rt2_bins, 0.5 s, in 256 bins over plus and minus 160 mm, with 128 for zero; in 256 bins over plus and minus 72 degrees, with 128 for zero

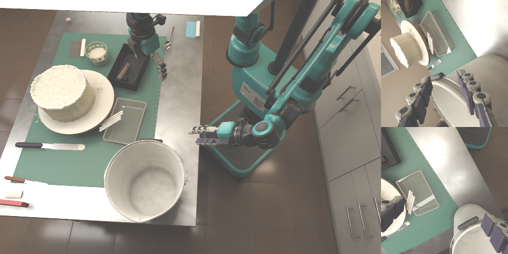R 569 -181 446, 0 0 -100, 0 100 0, 116. L 578 66 303, 41 -69 -60, -11 61 -78, 43. Camera 834 317 1140, -28 -32 -91, -74 67 0

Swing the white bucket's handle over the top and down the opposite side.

0 128 128 128 128 128 128 0 155 65 90 82 114 146 172
